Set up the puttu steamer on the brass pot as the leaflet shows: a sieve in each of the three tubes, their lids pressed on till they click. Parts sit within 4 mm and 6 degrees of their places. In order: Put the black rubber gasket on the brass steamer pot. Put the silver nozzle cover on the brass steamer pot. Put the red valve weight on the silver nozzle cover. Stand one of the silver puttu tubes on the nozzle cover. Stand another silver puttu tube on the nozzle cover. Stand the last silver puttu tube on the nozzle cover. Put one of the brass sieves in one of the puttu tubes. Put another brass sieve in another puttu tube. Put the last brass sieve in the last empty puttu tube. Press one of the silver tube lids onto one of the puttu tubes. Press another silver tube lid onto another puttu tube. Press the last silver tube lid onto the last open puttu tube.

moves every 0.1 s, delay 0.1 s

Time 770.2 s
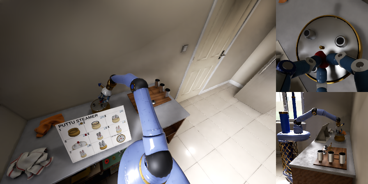C543 R422659395446583483564553555013t500490646i515508646m486508646e504580346

R495497498513490490500
R495498498513489489500i487492493m513494493
R494498498512489489500
R494498498512490489500
R494498498513490490500
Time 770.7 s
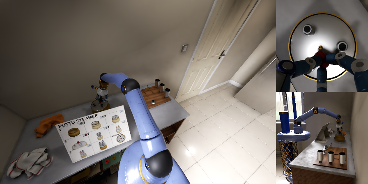C543 R420658395466594494558526577013t500490646i515508646m486508646e494577340

R494498497513489490500
R495498497513489489500
R495499498512490489500
R494499498512490489500t500504498i492496496m508496496
R494499497513489489500t500503498i494497497m506497497
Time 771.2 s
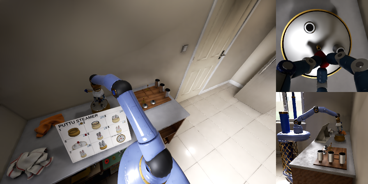C543 R417658394484598512544496590013t500490646i515507646m486508646e484574333

R495500497513489490500
R495500497512490490500t500502499i498499499m502498499
R495500497512490490500t500497502i503503503m496502503
R495501497512490490500t500499503i501501504m498501504
R497500498511491491500t500500502i500501503m499500503
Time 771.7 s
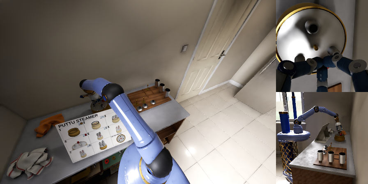C543 R415658393499595532522469592003t500493644i509505644m491505644e476572324

R498500498508494494500t500503501i497498501m502498501
R498500499504497497500t500504500i495497500m504497500
Ri495497500m505497500
Ri495497500m505497500
Rt500503499i496498498m503498498
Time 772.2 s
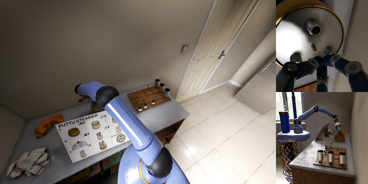C543 R414658393504590543509456590001t500494647i508505648m492505647e472572320

Rt500505497i494496496m505497496
Rt500499498i500500497m500500497
R500500500500499500500t500486500i510506499m490506500
Rt500483499i517510499m483510500
Rt500481500i516509500
Rt500488500m490506500
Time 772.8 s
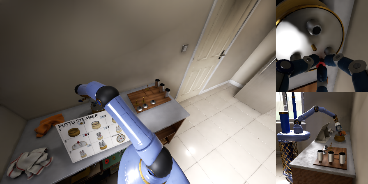C543 R414658393504590543508456590018t500483647i514509646m485509646e472572320

hold
R501499500500499500500t500503500i498499500m502499500
R502499501499495498500t500504499i496498499m504497499
R502499502498491496500t500502500i499499500m501499500
R503499503497489495500t500501500i499499500m501499500
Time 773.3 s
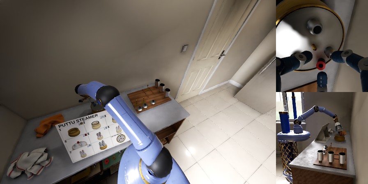C543 R414658393503590543505457590036t500475646i522513646m478513646e473571320

R504499503497487495500t500505499i495497498m506497498
R503499502497486495500t500501500i499500500m501500500
R503499503497486494500t500504498i495497498m506497498
R503500503497487494500t500498501i502501502m498501502
R504500503497487494500m498501501
